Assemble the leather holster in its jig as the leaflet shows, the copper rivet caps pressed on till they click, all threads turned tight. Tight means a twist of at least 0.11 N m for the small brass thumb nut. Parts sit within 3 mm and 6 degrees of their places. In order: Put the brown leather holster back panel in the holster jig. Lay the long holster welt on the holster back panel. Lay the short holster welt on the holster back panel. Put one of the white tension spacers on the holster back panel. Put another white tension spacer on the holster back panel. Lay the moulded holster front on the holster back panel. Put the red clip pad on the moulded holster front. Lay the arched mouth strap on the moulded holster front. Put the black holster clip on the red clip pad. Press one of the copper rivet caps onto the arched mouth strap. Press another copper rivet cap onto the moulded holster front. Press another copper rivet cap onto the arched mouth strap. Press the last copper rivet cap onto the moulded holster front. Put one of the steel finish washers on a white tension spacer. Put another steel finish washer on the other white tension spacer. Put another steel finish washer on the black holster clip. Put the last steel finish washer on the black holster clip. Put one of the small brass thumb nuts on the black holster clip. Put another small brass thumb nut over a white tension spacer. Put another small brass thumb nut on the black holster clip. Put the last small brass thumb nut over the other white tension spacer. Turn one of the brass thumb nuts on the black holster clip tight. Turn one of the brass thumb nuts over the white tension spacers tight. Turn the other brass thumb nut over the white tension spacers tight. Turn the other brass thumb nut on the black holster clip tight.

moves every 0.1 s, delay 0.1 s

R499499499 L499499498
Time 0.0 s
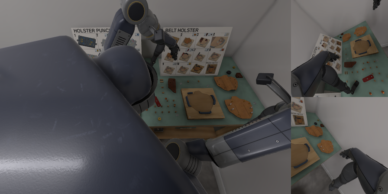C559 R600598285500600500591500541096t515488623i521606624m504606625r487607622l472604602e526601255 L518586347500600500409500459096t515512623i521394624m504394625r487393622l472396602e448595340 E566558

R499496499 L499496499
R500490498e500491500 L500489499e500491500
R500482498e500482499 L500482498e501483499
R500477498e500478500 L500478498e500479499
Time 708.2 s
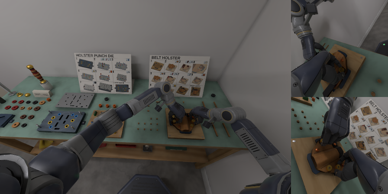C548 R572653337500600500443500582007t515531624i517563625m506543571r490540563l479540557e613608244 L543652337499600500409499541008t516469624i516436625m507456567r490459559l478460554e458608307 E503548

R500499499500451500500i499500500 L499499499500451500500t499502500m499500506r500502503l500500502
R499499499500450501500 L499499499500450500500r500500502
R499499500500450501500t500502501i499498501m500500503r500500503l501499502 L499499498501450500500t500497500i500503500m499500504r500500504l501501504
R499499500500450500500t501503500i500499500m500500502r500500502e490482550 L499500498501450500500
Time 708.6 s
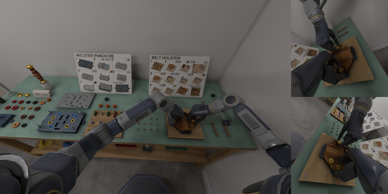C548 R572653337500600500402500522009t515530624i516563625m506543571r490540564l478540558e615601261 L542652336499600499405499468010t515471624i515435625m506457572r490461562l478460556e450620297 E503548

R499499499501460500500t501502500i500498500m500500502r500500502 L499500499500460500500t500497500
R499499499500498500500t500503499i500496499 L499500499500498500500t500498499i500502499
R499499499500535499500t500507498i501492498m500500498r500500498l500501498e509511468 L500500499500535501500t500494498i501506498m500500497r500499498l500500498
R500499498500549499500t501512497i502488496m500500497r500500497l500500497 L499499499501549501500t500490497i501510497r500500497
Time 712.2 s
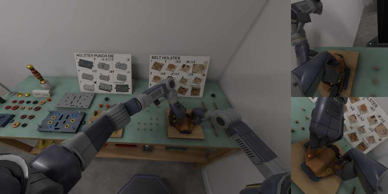C548 R573653338500600500480500598004t514533624i516560624m507545564r490541556l478541551e611610242 L543652337499600500432499573004t517466624i516439624m507456563r490457556l478458551e469599310 E503548

R496499500500495500500t500499500i500501500r500500501l500500501 L500499499500495499500t500501500i500499500r500501500
R497500499500479500500t500498500i500502500 L500499499500479500500t500502500i500498500r500501500
R498500499500463500500 L499500499500464500500
R500499500500457500500 L498499498499457499500e462529488
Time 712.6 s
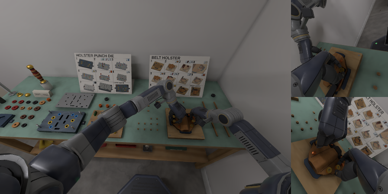C548 R572653337500600499459501591007t513531624i516562625m507545563r490541557l478541552e614607243 L543652337499600501418499557007t517468624i516437625m507455563r490458556l478458551e464603309 E503548

R500499500501456501500i500501500 L499499497499456499500t500501500i500501500m500500501r500500501l500501501e472531481
R499499500501456501500 L500499498500456500500
R499499499500453500500i500499500 L499499498500454500500t500501500l500500501
R499499499500451500500t501500500i499503501m500499503r500499502l501499502 L499499498500452500500t498501501i500498501m500501503r500501503l501501502
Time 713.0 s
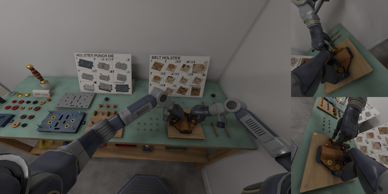C548 R572653338500600500411500545008t514530624i516563624m507545563r490541557l478541552e618599253 L543652336499600500400499492008t517469624i516437625m507456564r490459557l478459552e452616302 E503548

R499499500500450500500t502501500i500502500m499499511r500499509l501498508 L499499499500450500500t498500500i500499500m500501511r500501509l501502508
R499499500500449500500t502506499i501497499m499499509r500499507l501498506e486483552 L499499499501448500500t499494499i501504499m500501509r500501507l501502506
R499499499500468500500t501500500i500500501m499500507r500500505l500499505 L499499499501468500500t500489497i501510497m500499502r500499501l500500501
R499499499500510500500t500504499i500496499m500500501r500500501l500500501 L499500499500510501500t499500500i499498500m500499502r500500502l500500502
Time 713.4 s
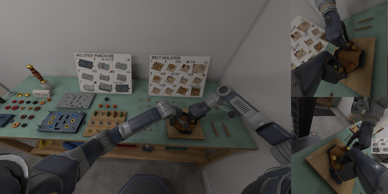C548 R572653338500600500404500473006t515532624i516563624m506543573r490540565l479539558e613594273 L543652336501600500431500428005t516467624i516437625m507457573r490460565l479461558e452624293 E503548

R500500498500541499500t501507498i501492498m500500497r500501498l500501498e512513461 L499500499500541501500t500497499i500501500m500500501r500500501l500500501
R500499498500550500500t501511497i501489497r500500497l501500497 L499500499500550500500t500492498i501506499m500500499r500500499l500500499
R499499499500551500500m500500497r500500497l501501497e508511454 L499499500500551500500t500489497i501510497m500500497r500500497l501500497
R499499499500550500500t503510497i501491497m500500497r500500497l501501498 L499499501500549499500m500500497r500500497l501499497
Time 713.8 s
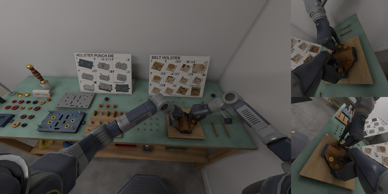C548 R572653338500600499404500529003t514533623i516561625m506543571r490540563l479539557e616597262 L543652336499600500403499476003t517466624i516439625m507456572r490459564l478461557e450620298 E503548

R498499499501548500500t503511497i501491497m500500497r500500497l500500498 L500499501500548499500t499489497i501509497m500500497r500500497l501499498
R498500499501546500500t502506499i501495499m500500499r500500499l500500499e496513471 L500498501500547499500t499494498i501505499m500500499r500500499l500500499
R498499499501544500500t500501500i500499500m500500502r500500501l500499501 L500498501500545499500t499499500i500500501m500500501r500500501l500501501
R497499500501542500500t500499500i500502500r500500502 L501499501500543499500t499501500i500498500m500500502r500500502
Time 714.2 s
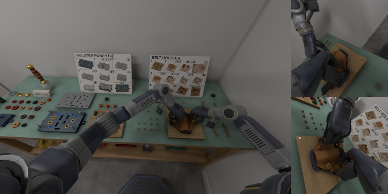C548 R573653338500600499447501585004t513533624i516560625m506543568r490540561l479540555e617601246 L542652337499600500411499545003t518466624i516439625m507456569r490460561l479460555e457609307 E503548

R498499500501517500500t501498500i500502500l500500501 L501498500499518499500t499502500i500498500
R498499499500482500500 L500498498499482500500
R498499499500463499500 L498499498500462500500i500501500
R499499500501457500500 L498499498500457500500i500501500
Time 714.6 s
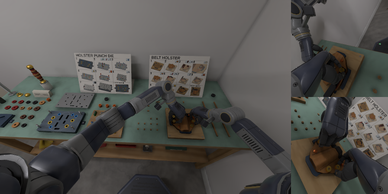C548 R572653337500600499451501587007t514531624i516562625m506544570r490540562l479540556e616603244 L542652337499600500413499550007t517469624i516437625m507456571r490460563l479461556e462605309 E503548

R499499500501456501500 L499499498500456500500
R499499500501455501500i499501500 L499499498500455500500
R499499500500452500500 L499499499500453500500
R499499499500450500500t501502501i499499501m500500504r500500504l500499504 L499499499500451500500t498501500i499498500m499500504r500500503l500500503
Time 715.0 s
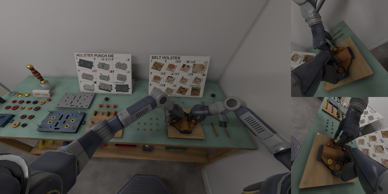C548 R572653338500600500407500537007t514530624i516563625m506544570r490540562l479540556e618598255 L542652336499600500401499483007t517469624i516437625m507456571r490460563l479461556e450617301 E503548

R499499499500450500500t501503500i500498500m500500503r500500503l500499503e488485550 L499499498500450500500t498497499i500502499m499500503
R499499499500453500500t502508498i501493498m500501500r500501500l501500500 L499500498501452500500t499492498i501507498m500500499r500500499l500499500
R499499499500484500500t502513496i502488496m500500497r500500497l501501497 L499500499501484500500t501489497i502512497m500500497l501500497
R500500499500525499500t501507498i501492498m500500497r500500497e508507478 L499500499500525501500m500500497r500500497l501499497
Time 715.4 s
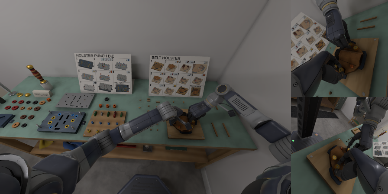C548 R572653338500600499405499470004t515533624i515561625m506544572r490541564l479539558e613593275 L543652336501600500433500425004t515466623i516438624m506456572r490460564l479461558e453624293 E503548

R500499498500545499500t500505499i501494499m500500497r500500497l500500498 L499500499500545501500i501509497m500500497r500500497l501499498
R500499498501550500500t501506498i501493498m500500497r500500497l500500498e511512452 L499500499500550500500t500490497i501509497m500500497r500500497l500500498
R499500499501551500500t502508498i501491497m500500497l500500498 L499499500500550500500t499490497m500500497r500500497l500500498
R499499499500549500500i501492497m500500497r500500497l501501498 L499499501500549500500m500500497r500500497l500500498
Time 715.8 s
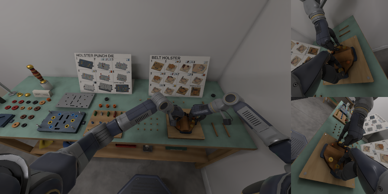C548 R572653338500600500406500535003t514534624i516561625m506544568r490540560l479540555e617597260 L543652336499600500402499481003t517466623i516440624m506456568r490460560l479460555e449619299 E503548

R498499499500547500500i501493498l500500498e498513466 L499499501499548499500t499491498i501508498
R498500499501546500500t501503499i500497499m500500499r500500499l500500499e492519472 L500499501499546499500t499496499i500503499m500500499r499500500
R497499499501545500500t501500500i500501500m500500502r500500502l500500501 L500499501500545499500t500501500i500499500m500500502r500500502l500500501
R497499499501538500500t501499500i500502500r500500502 L500499500500538499500t499501500i500498500
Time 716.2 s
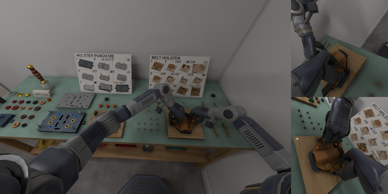C548 R573653338500600499451501587004t513533624i516560625m507544566r490540558l479540553e616603245 L543652337499600500413499550004t518467624i516439624m506456566r490460559l479460553e458608308 E503548

R498499500501507500500t501498500i500503500 L501499500499507499500
R498499500500474500500 L500498499499475500500
R498499499500460500500t501499500 L498499498500460500500i500501500
R498499499501457501500 L498499497500457499500t500499499
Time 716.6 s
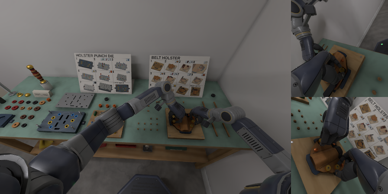C548 R572653337501600499447501585008t513531624i516563624m507544568r491540560l479540554e616603244 L542652337499600500411499546007t516469624i516438624m506456568r491460560l479460554e461605308 E503548

R499499500501456501500i499502501 L499498497500456499500e479530478
R499499500501453500500 L500499498500454500500
R499499499501451500500 L500499499500451500500
R499499499500450500500t502500500i500499500m500499506r500500506l500499506 L499499499500450500500t499502501i499498501m500500506r499500506l500501505
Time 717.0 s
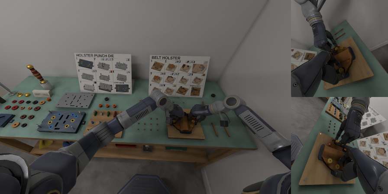C548 R572653338500600500405500531009t513530624i515564625m507544568r491540560l479540554e617598256 L543652336500600500402500478006t516469623i516438625m506456568r491460560l479460554e451618299 E503548

R499499500500450500500t502505499i501494498m500499505r500500505l500499505e487485551 L499500499500450500500t499497500i500503500m500500505r499500505
R499499500500460500500t502510498i502490497m500500501r499501501l500500501 L499500499500460500500t500492498i501508497m500500501r500499500l500500501
R499499499500498500500t502512497i502489497m500500497r500500497l501500497 L499499499501498501500t501488497i502512496m500500497r500500497l501499497
R500500498500535499500t501509497r500500497l501501497e510511467 L499500498501535501500t501489497r500500497
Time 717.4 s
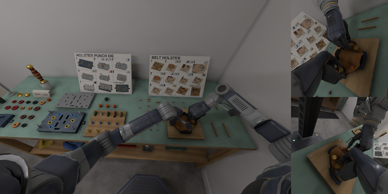C548 R572653338500600500404500471003t515534623i516561624m507543571r490541564l479539558e613593275 L543652336501600499432500427004t515467623i516440624m507456571r490459563l478461557e453624292 E503548

R500500498500549499500t501509497i501490497m500500497r500500497l501501498 L499499498500549501500m500500497r500500497l501499498
R499499498500551500500m500500497r500500497l500500498e509512453 L499499499500551500500m500500497l500500498
R499499499500550500500m500500497l500500498 L500499500500550499500m500500497r500499497l500500498
R499499499501547500500t503510497m500500497r500501497l500500498e504505463 L500499500499547499500m500500497l500500498
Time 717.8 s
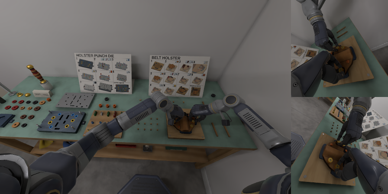C548 R572653337500600499409501541003t514534623i516561625m507543568r490540560l479540554e617598258 L542652336499600500401499489003t515466623i516440624m507456567r490459560l479460554e450619299 E503548

R498500499501545500500e497512469 L500499500499545500500m500500497r500499497l500499498
R497500499501544500500m500500497l500501498e488523475 L500499499500544500500
R497499499501544500500m500501498r499501498 L500499499500543500500m500499498r500499498l500499498
R497499500501537500500 L500499499499536499500
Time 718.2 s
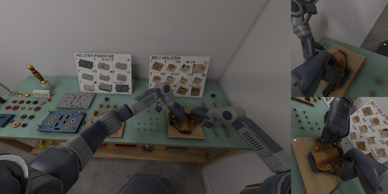C548 R572654337500600499456501590003t513533623i516560624m507543564r490541557l479541552e616604244 L543652337499600501416499555003t516467624i516440624m507456564r490458557l478459552e459607308 E503548

R498499500501520500500 L500498499499519499500
hold
R497499500t505511497m500501499r500501499l500501499
hold
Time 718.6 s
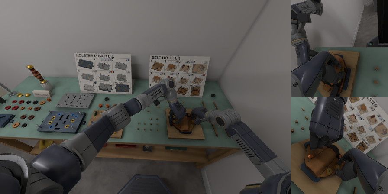C548 R572654337500600500480500598004t513533623i516560624m507544563r490542556l478541551e611610241 L543652337500600500432501574004t517467624i516440624m507455563r490458556l478458551e469599310 E503548

Rt503507499i501495499 Lt499494498i501505498
R497499499500499500500t500501500i500499500m500499501r500499501l500499501 Lt500499500i500501500
Rt500499500i500501500 Lt500501500i500499500
Rt500498500i500502500 Lt500502500i500497500
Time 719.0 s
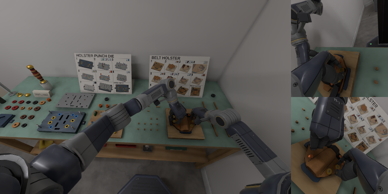C548 R572653337500600500480500598005t512532624i516561625m507545563r490542556l478541551e611610242 L543652337500600500432500574006t517468624i516439625m507455563r490458556l478458551e469599310 E503548

R498499499500492500500t501497500i500503500 L499499499500493500500t500503500i500497500
R499500499500475500500 L498500499501478501500i500497500
R500500499500462500500 L498500499500466500500i500499500
R500499499500457500500t500498500i500502500m500500502r500500502l501500501 L498500499500462499500t499502500i500498500m500501505r500500503l500501504
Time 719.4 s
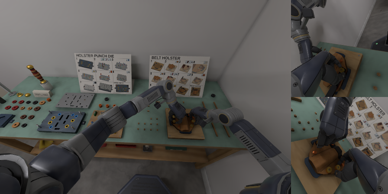C548 R572654337500600499456501590009t513529624i516563625m507544564r490542557l478541552e614606243 L543652337499600500417499556010t517471624i516436625m507455563r490458556l478458551e464603309 E503548

R500499499501456501500t500499500 L498500499500461500500t498503500i499498500m500500506r500501504l500501503
R500499499500455501500r500500501 L499500499500460500500i499497501m500500506r500502507l501502505
R499499499500451500500t501499500i500501500m500499503r500500502l500499502 L499500498500457500500l500500503
R499499499500447500500i499502500m500499504l500499504 L499499498500453500500m499500502r500501504l500500503
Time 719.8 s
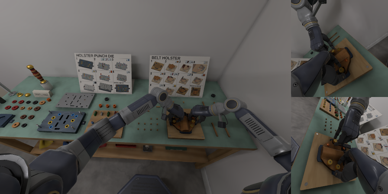C548 R572654337500600499409501541011t513528624i516565625m507544566r490541558l478541553e617599253 L542652337500600500400500499014t516473624i515433625m507456569r490460562l479460555e452615302 E503548

R499499499500445500500t501498500m499500506e489485554 L499499499500451500500m499500502l500500502
R499499499501448500500i500502501m499500502r500500502l501499504 L499500499500453500500m500500502r500500502
R499499499500467500500i500501501m500500502 L499500499500470500500m500500502l500500501
R499499499500489500500m500500502r500500502l501499502 Lm500500502l500500501
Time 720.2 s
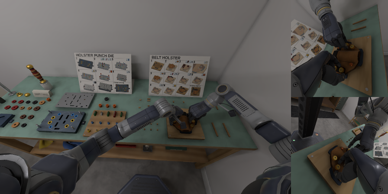C548 R572653337500600500406500466014t514526624i515568625m506543570r490541561l478539557e613593274 L543652336501600499424500435014t515474624i515432626m506456572r490460565l478460558e451623294 E503548

Rt501500501r500500502l500500502 Lm500500502
Rm500500502r500500502 Ll501501501
Rm500500502r500500502 Ll501501501
Rr500500502
Rm500501501
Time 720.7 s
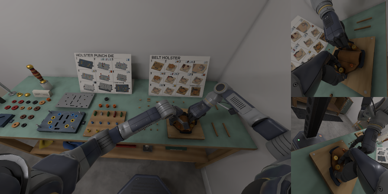C548 R572653337500600500408500462014t515526625i515568626m506543573r490541564l478539560e612593277 L542652336500600500426500433014t515474624i515432626m506456574r490460566l479461559e452623293 E503548

Rr500499501
Rt500505500i500495500r500499501 Lt500497500i500505500
Rt500506500i500494500 Lt499496500
Rt500503500i500496500 Li500505500
Rt501506498i501494498r500500499l501500499 Lt500497501i500503500
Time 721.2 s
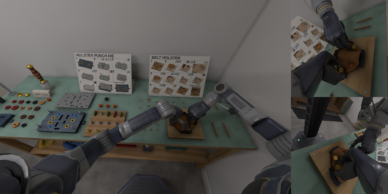C548 R572653337500600500407500462008t515531625i515564626m507544574r490540566l478539560e612593277 L543652336500600500426500433010t515471624i515436626m506456574r490460566l479461559e452623293 E503548

Rt500501500i500498500r500500501l501500500 Lt500499500i500504499
Rt500501500i500499500r500500501 Lt501494499i501508498m500500499r500500499l500500499
Rt500502499i500497499r499500500 L498500499t500498500i500501500m500500501r500500501l500500501
Rt500508498i501493498m500500498r500500497l500500498 Lt500499500i500501500
Rt500501500i500499500m500500497 Lt500496499i501505499m500500499r500499500l500500499
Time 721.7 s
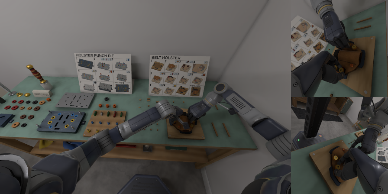C548 R572653337500600500407500462006t515532624i515562625m507544574r490540566l479539560e612593277 L542652337500600500426500433005t515468624i515439625m506456574r490460565l479461559e452623293 E503548

Rt500504499i500496499m500500497r500500497l500500497 Lt500493498i501508498m500500497r500500497l501500497
Rt500507498i501492498m500500497r500500497 Lt500496499i501506498
Rt501506498i501494498m500500497r500500497l501500498 Lm500500497r500500497l500500497
Rt500505499m500500497r500500497l501501498 Lt500498499i501504499m500500497r500500497
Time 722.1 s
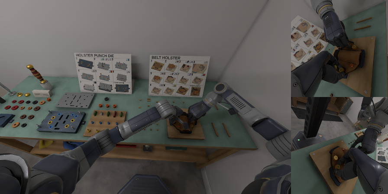C548 R572653337500600500407500462004t515533624i515561625m507544570r490540562l479539556e612593277 L542652337500600500426500433005t515468624i516440625m507456572r491460564l479461557e452624293 E503548

Rt500504499i501496499m500500497r500501498l500501498 Lt500498500i500503500r499499498l500499499
R499499499500503500500i501495499 L499499499500503500500m500501500r499499500
R499500499500521500500t500505499i501494499r500501499e507504482 L499500499500521500500l500500501
R499500499500541500500i500495499r500501499 L499500499500541500500t500499499i501503499m500500501r500500501
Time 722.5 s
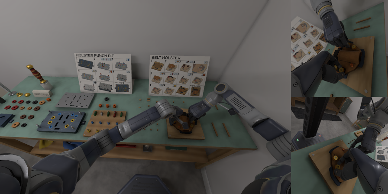C548 R572653337500600500405500468004t515533624i516561625m507544567r490541560l479540554e612593277 L542652336500600500422500438005t515468625i515439626m507456570r490459562l479460556e452623293 E503548

R500500499500549500500t501501500i499500500r500501500e512514454 L499500499500550500500m500500501r500500501l500500501
R500500500500550500500t502500500m500500503r500500502l500500502 L499500499500551499500i501503499m500500502r500500501l501500501
R499500499500550500500m500500504r500499504l500499503 L499499500500550499500r500500501
R499500499501547500500m499500504r500499504e503506463 L499499500500547499500r500500501l500500501
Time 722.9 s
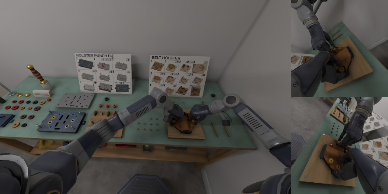C548 R572653337500600499408500540006t515532624i515561626m507544568r490541561l478540555e617598258 L542653337499600500400499506004t516467624i516440626m507457571r490459563l479461557e451616302 E503548

R499499500501530500500 L500498499499530499500t500498500i500503499
Rt500501500m500500502l501500501 L499498498499511499500t499504501i499496500m500500502r500500502l500500502
Ri500499500m501500500r500500499l501500500 Lt499508501i499492499
Rt499499500i500500499m501500499l500500499 L498499499500499500500i500492499
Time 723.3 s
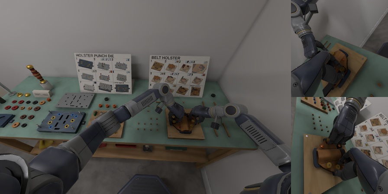C548 R572653337499600500429499570006t516531625i515562626m506544572r490540564l479539557e617600248 L542652337500600500409500542007t515468624i515436626m507457573r490459565l479461559e457609307 E503548

Rt500498500i500502500 L499499499t500504500
R499500499500497500500t500496500i500503500 L500499499500497500500i500499501
R500500499500481500500t500495500i500505500 L499500499500482500500i500501501
R500500499500463499500i500505500m499500501r500500501l500500501 L498500499500463500500i500502500
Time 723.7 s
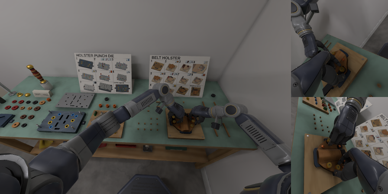C548 R572653337500600500425500566010t515529625i515564625m507544571r490540563l478539556e617600248 L542652337500600500407500536015t515474624i515430626m507457574r490459565l479461559e457609307 E503548

R499500499500454499500i500504500m499500502r500500502l500500502 L499499499500454500500
R498499499499452500500i500503500e494488547 L499499499500453500500
R499500499499452500500i499503500m500500502r500500502l501500502 L500499499501452500500
R499500499500452500500i499502500e486484549 L500499498501452500500
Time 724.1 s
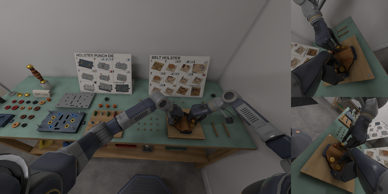C548 R572653337500600500400500502015t515526625i515568625m506544572r490540564l478539558e616596264 L542652337500600499405500468014t515474624i515432625m507457574r490459565l479461559e449618299 E503548

R499499499500464500500i500500501m500500501 L500499498500465500500
R499499499500484500500m500500501 L500499499500484500500
R499499499i500498500
hold
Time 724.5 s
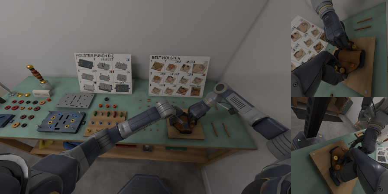C548 R572653337499600500408499461016t515526625i515569626m506544574r490540565l479539559e612592278 L542652337500600500426500432014t515474624i515432625m507457574r490459565l479461559e451623294 E503548

Rr500500501
hold
hold
hold
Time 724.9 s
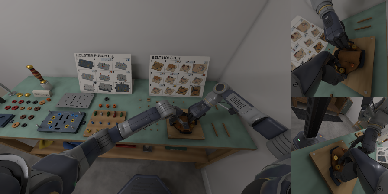C548 R572653337500600500408499462015t515525625i515568626m507544574r490540566l479539559e612592278 L542652337500600500426500432014t515474624i515432625m507457574r490459565l479461559e452623294 E503548

Rt500502500i500499500 Lt500499500
Rt500506500i500495500 L499499498t501495500i500504500
L499500496t500495500
Rt500502500 Lt500495500i500504500
Rt500505499i501494499m500500499r500500499 Lt500499500
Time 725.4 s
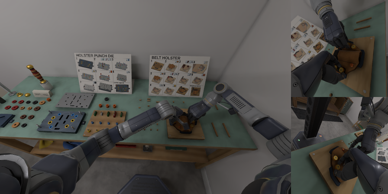C548 R572653337500600500408499462008t515531625i515564626m507544574r490540566l479539559e612592278 L542652336500600500426500433009t515470624i515435625m507457574r490459565l479461559e452623294 E503548

Rt501510497i502490497m500500497r500500497l500500498 Lt500496499i500504499
R498500500500503500500t501514496i502487496 L499499500500503500500t501492498i501509498m500500497r500500498l500500498
R498499499500519500500t501512496i502489496m500500497r500500497l501500497 L499499499500519500500t501488496i502512496r500500497l501500497
R499499499500536499500m500500497r500500497e512510466 L499499499500536500500i502510497m500500497e489488515
